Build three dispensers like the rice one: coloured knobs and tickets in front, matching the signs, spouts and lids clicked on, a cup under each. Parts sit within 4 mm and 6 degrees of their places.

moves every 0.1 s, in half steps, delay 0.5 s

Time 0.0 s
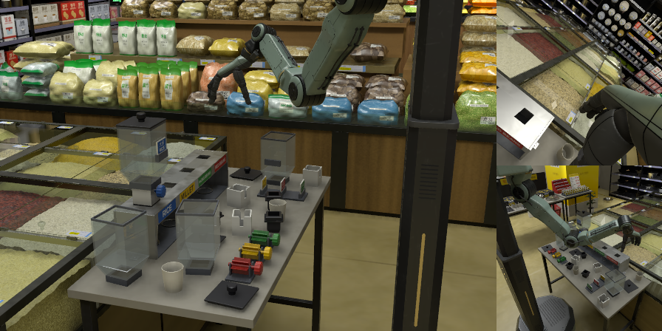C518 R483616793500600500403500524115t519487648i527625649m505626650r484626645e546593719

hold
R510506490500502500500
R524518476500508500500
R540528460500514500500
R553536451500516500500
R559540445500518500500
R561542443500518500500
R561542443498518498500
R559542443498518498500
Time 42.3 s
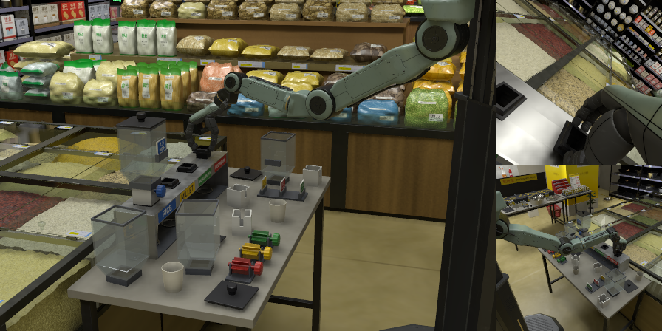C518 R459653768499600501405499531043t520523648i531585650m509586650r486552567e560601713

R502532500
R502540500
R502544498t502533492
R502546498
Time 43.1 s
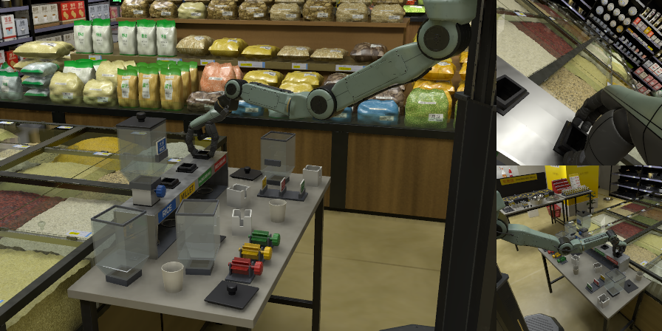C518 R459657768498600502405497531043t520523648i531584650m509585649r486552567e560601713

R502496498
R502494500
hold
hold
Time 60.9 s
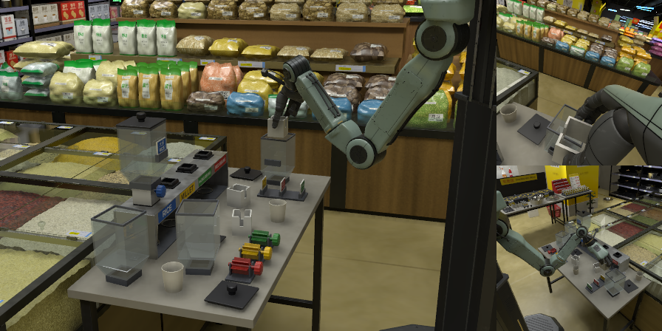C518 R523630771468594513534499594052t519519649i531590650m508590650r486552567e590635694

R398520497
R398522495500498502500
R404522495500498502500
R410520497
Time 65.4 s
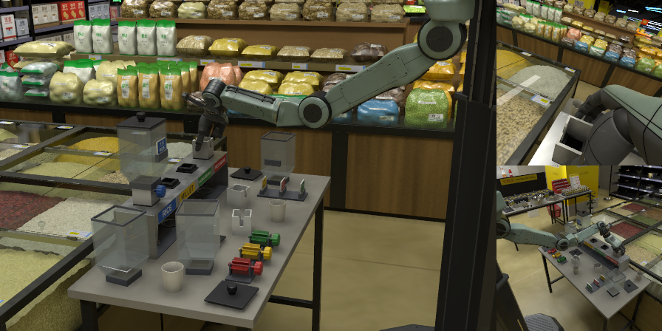C518 R460649768468594511530499595076t519508649i531603650m508603650r486551574e552603697

R547468453500512500500
R559512443500514500500
R561548441498514498500
R555568445498514498500
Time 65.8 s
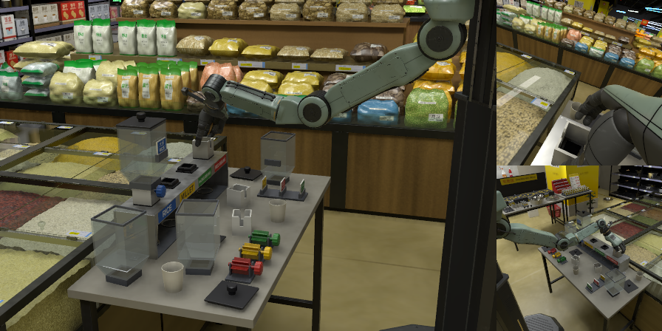C518 R460643768467594512531499595075t519509649i531603650m508603650r486548579e552603697

R551578451500512498500
R549584453500512498500
R549582455498512500500
R547580455498512500500
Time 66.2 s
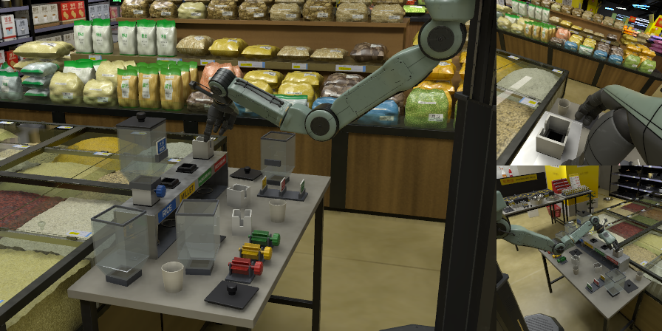C518 R471640758468594515540499592075t519509649i531603650m508603650r486548579e557612692

R542574458500510498500
R536560464500508498500
R524538476498506500500
R510516490
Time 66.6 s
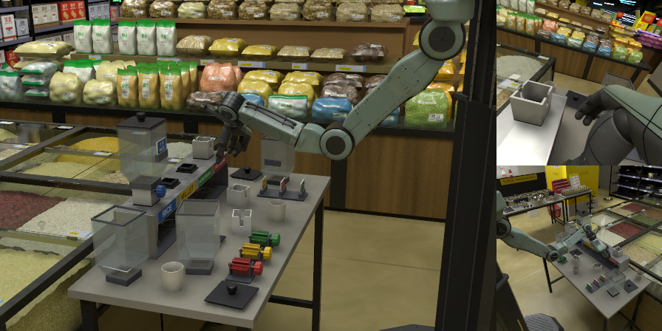C518 R482656747470594517548499588075t519509649i531603650m508603650r486548579e567624684

hold
hold
hold
R500526498t500503500i500498500m500496500
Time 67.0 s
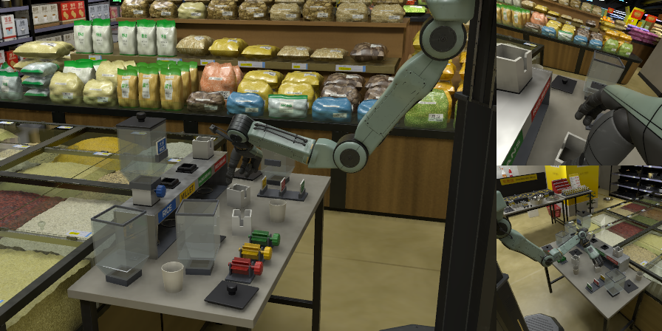C518 R491671739471594519554499584075t519509649i531603650m508603650r486548579e576632678

R500550498500500498500t500505500i500496500m500495500
R500552498m500495500
R498538500t500504500i500496500m500495500
R500520500t500504500i500496500m500495500
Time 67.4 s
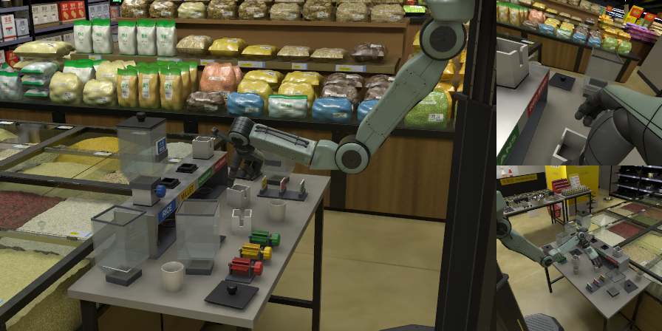C518 R492672738471594519555500584075t519509649i531603650m508603650r486548579e577632677

Rt500504500i500495500m500495500
R502500498t500504500i500495500m500495500
Rt500504500i500495500m500495500
R500500500t500499500i500494500m500499500
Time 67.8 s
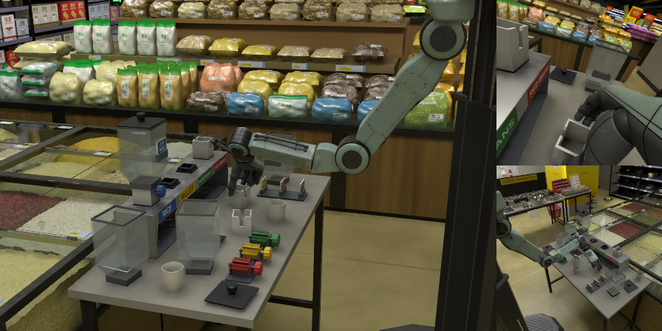C518 R491681738472594519555499584066t519513649i531600650m508598650r486548579e577633677

Ri500494500
Rt500505499i499497499m500497499
Rt501517498i499495499m500492498r500501498
Rt502526496i499491498m499488497r500500496
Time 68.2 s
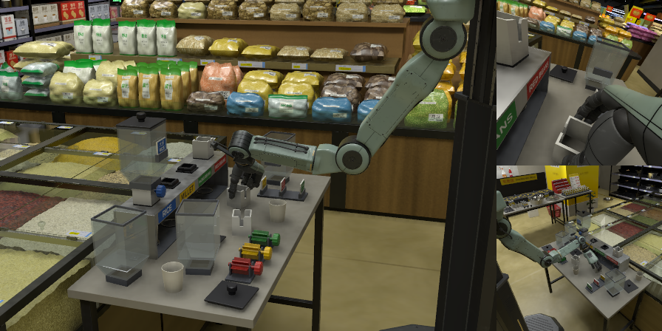C518 R492683738472594519555499584056t520517649i531594650m508592650r486548579e577633677

R500494500t502527495i499488498m499488497
R500470498t502527495i499486498m499486497r500500497
R500442496500498500500m500486496r500500497
R496418484500494500500r500501497
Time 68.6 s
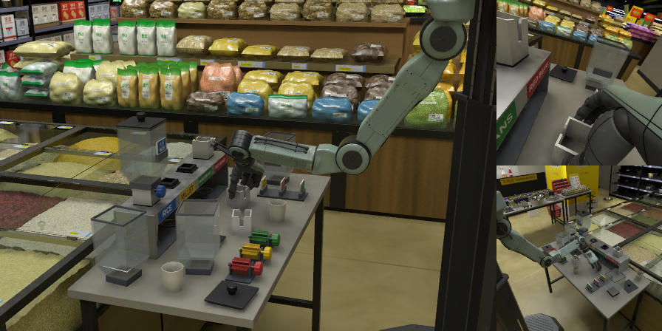C518 R492683738472594519555500584055t519517649i531590650m508591650r486548579e577633677

R492406472500490500500r500501497
R480402468498490500500r500501497
R466406470498490498500
R446412477500490498500r500501497
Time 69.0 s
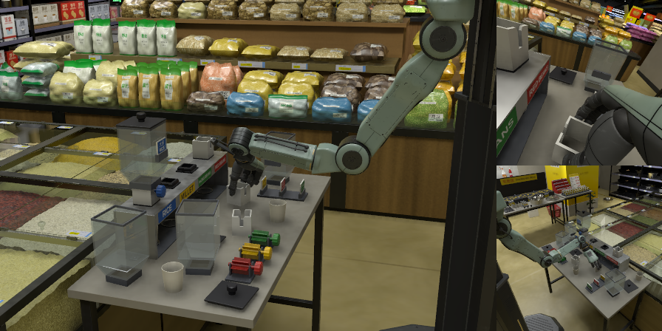C518 R492678737472594519555500584052t520519649i531590650m508590650r486549575e577633677

R432420487500490498500
R418438497500488500500
R406456503500484502500r500501499
R402476511500484502500
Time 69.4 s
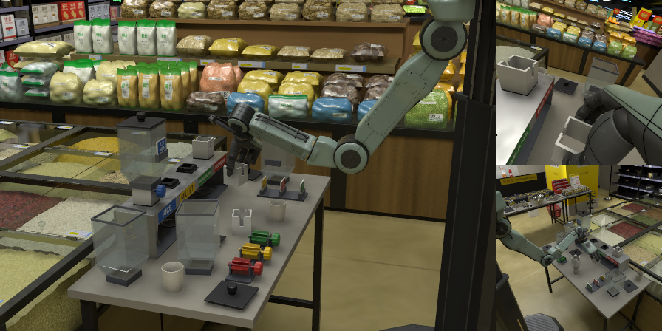C518 R489658732471594516549500587052t520519649i531590650m508590650r486550571e575632676

R402490515500486502500
R414502515500488502500
R430508511502490504500
R460508506502494504500
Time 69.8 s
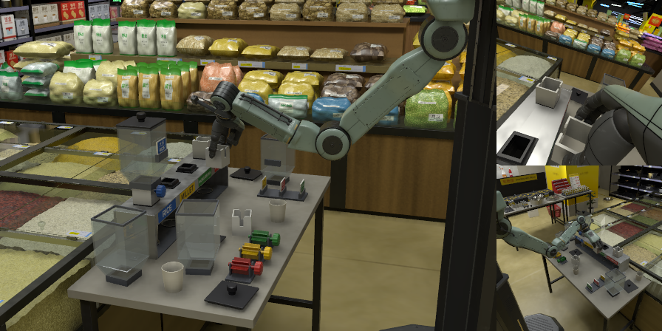C518 R473643729470595514541500591052t520519649i531590650m508590650r486551568e562621676

R488502502500496502500
hold
R502502500500500502500
R500502500
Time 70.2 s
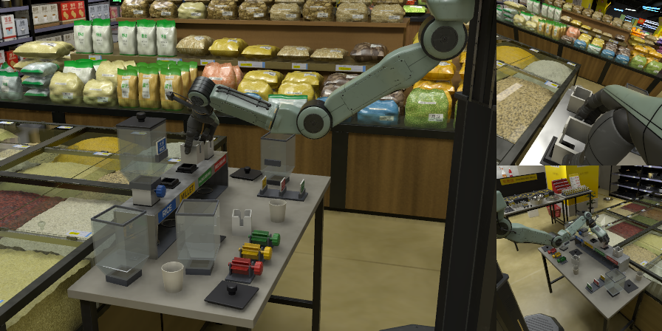C518 R452641732469595511532500595052t520519649i531590650m508590650r486551568e549606679

hold
R500504502
R500508502500498500500
R500514502
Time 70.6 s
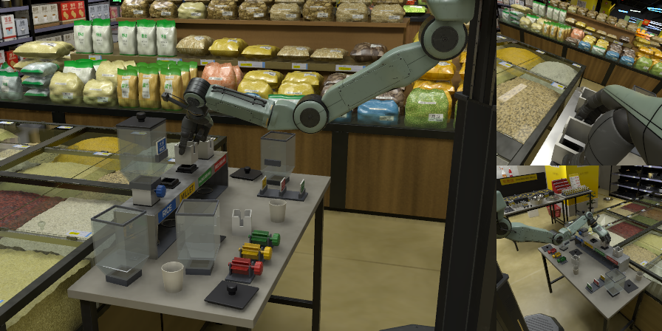C518 R449642732468594510529500596052t520519649i531590650m508590650r486551568e546602680

R500518500
R500518500
R500516500
R500516500
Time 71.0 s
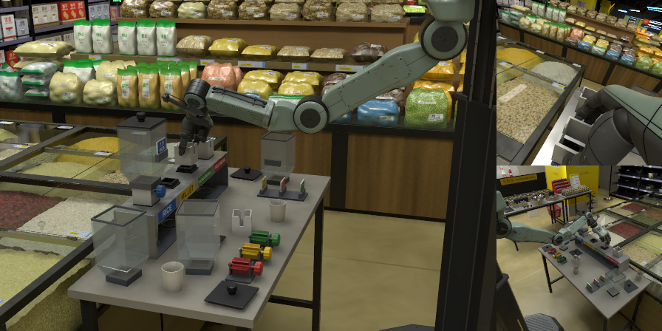C518 R449642732468594510529500596052t520519649i531590650m508590650r486551568e546602680

R500516500
R500510500
hold
hold
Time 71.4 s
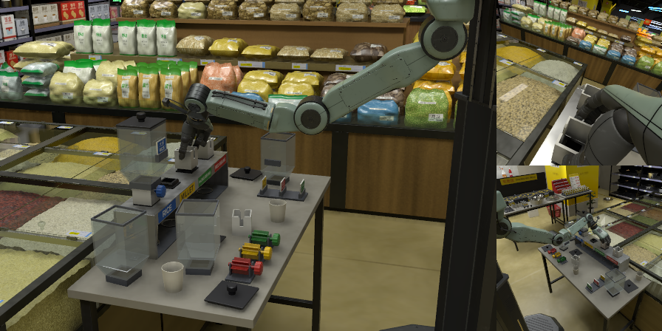C518 R449646732468594510529500596052t520519649i531590650m508590650r486551568e547603680

Rt500515498i499493499m500493498
Rt500501500i500499500m500499500
Rt500499500i500501500m500501500
hold
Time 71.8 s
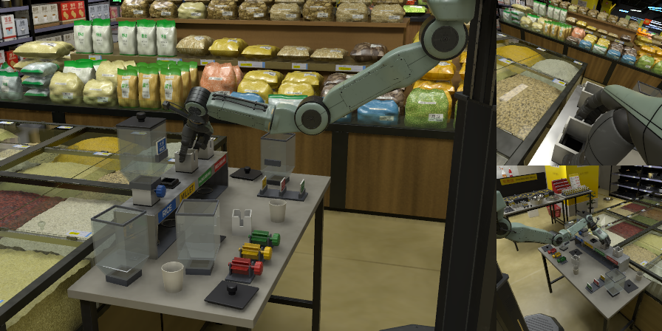C518 R449648733467594510529500596052t520518649i531590650m508590650r486551568e547603680

Rt501500500i500501500m500501500
Rt500499500i500501500m500501500
Rt500496500i500505500m500504500
Rt500493500i500510500m500509500r500498505
Rt500492500i500511500m500511500r500497508
Rt500496500i500506500m500507500r500497508
Rt500499500r500499506
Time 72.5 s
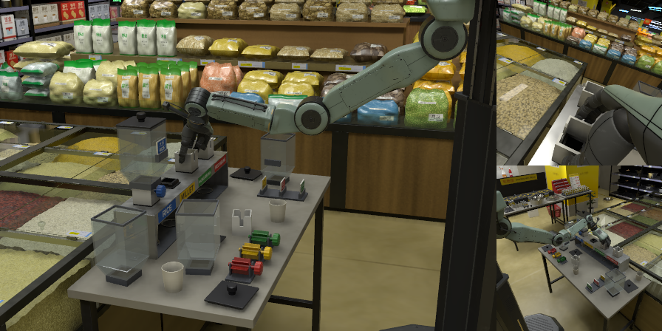C518 R449649733468594510529500596056t520516649i531592650m508591650r486551568e547603680

Rr500500504
R500488500
R500464500
R508446492502498500500r500500501
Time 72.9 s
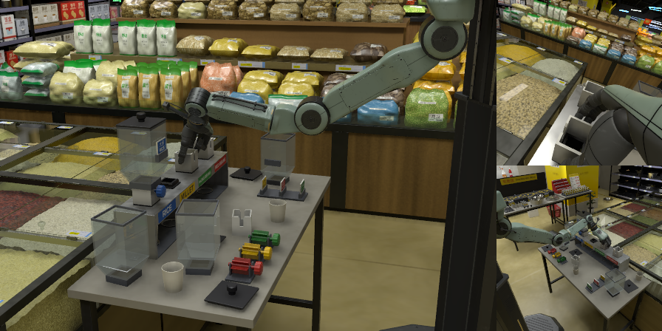C518 R449649733468594510529500596072t520510649i531601650m509600650r486549572e547603680

R524446474500496500500
R539460456500492500500
R551488443500490500500
R561516435500492498500
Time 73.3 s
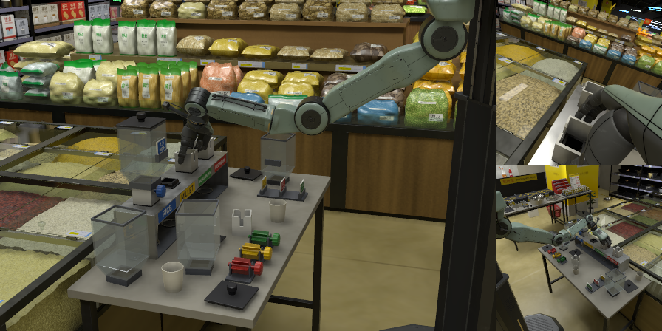C518 R449648733468594510529500596075t520508649i531603650m509603650r486548579e547603680

R563534431500492498500
R561542433500492500500
R561552435498492500500
R559556439498492498500
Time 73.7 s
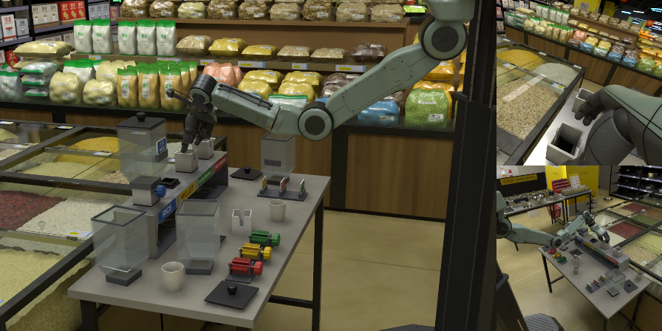C518 R454637727467594509525499597075t520509649i531603650m509603650r486548580e550609677

R555560441500492498500
R553560441500492500500
R553562443500492500500
R553562443498492500500
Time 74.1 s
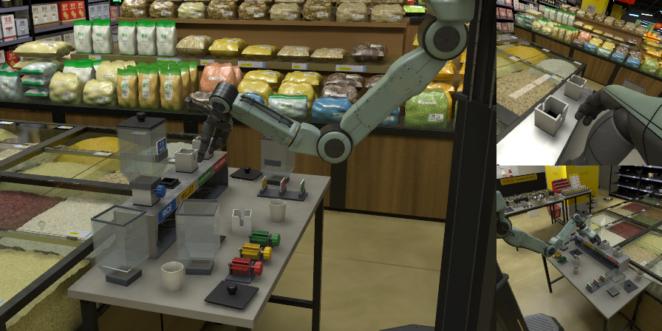C518 R467643713466594507519499598075t520509649i531603650m509603650r486548580e564624670

R553562443498492498500
R551558447500492498500
R543546455500492500500
R530534466
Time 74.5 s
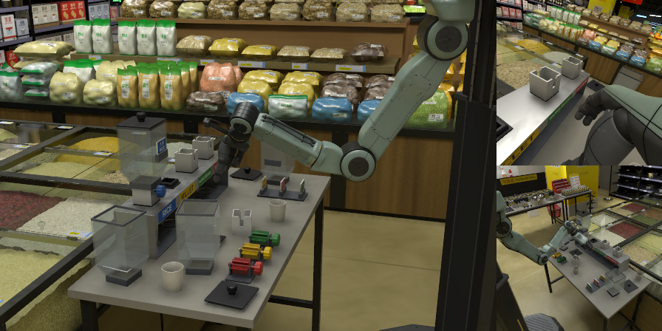C518 R479655700466594505513499599075t520509649i531603650m509603650r486548580e579635664

R514518484
R504506496
hold
hold
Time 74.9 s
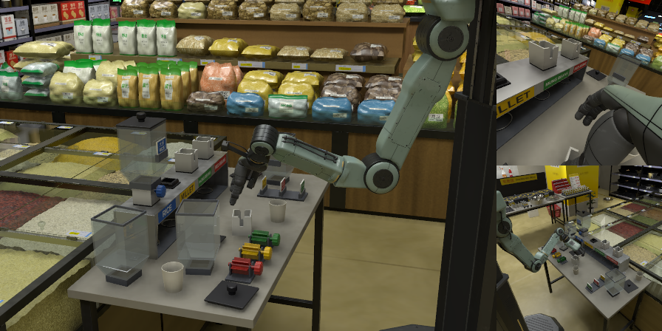C518 R491668687466594503507499600075t520509649i531603650m509603650r486548580e594642661

R502522500498498498500t500503500i500499500m500497500
R502546500t500505500i500497500m500495500
R502550500t500505500m500495500
R502538498t500505500i500496500m500495500
